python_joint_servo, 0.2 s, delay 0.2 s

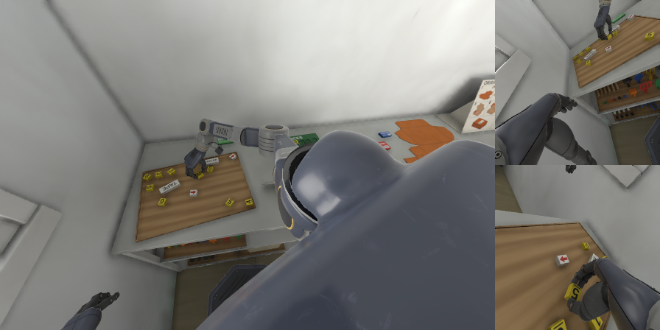R joints 37 64 -86 40 110 -70 -92, 567 -229 53, 0 1 -100, 9 100 1, 25, tips 15 27 124, 24 67 125, 6 67 125, -10 43 56, -22 42 51. L joints 23 -27 4 142 27 -88 -40, 280 210 153, 0 0 -100, -94 33 0, 96, tips 15 12 123, 21 -106 124, 4 -106 125, -13 -107 122, -28 -104 102. Torso joints 632. Base. Head -47 52. Camera 84 -56 706, 42 -45 -79, -73 -69 0
right.servo_j([0.645, 1.126, -1.505, 0.699, 1.911, -1.225, -1.609])
right.gripper.move(0.025)
right.move_thumb(0.015, 0.027, 0.124)
right.move_index(0.024, 0.067, 0.125)
right.move_middle(0.006, 0.067, 0.125)
right.move_ring(-0.010, 0.043, 0.056)
right.move_little(-0.022, 0.042, 0.051)
left.servo_j([0.399, -0.469, 0.077, 2.484, 0.479, -1.530, -0.693])
left.gripper.move(0.096)
left.move_thumb(0.015, 0.012, 0.123)
left.move_index(0.021, -0.106, 0.124)
left.move_middle(0.004, -0.106, 0.125)
left.move_ring(-0.013, -0.107, 0.122)
left.move_little(-0.028, -0.104, 0.102)
torso.move(0.632)
base.move(0.000, 0.000, 0.000)
head.move(-0.815, 0.908)

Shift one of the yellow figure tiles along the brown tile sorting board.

right.servo_j([0.606, 1.092, -1.488, 0.617, 1.905, -1.216, -1.678])
right.gripper.move(0.010)
right.move_thumb(0.016, 0.045, 0.119)
right.move_index(0.023, 0.059, 0.123)
right.move_middle(0.006, 0.059, 0.122)
head.move(-0.814, 0.907)
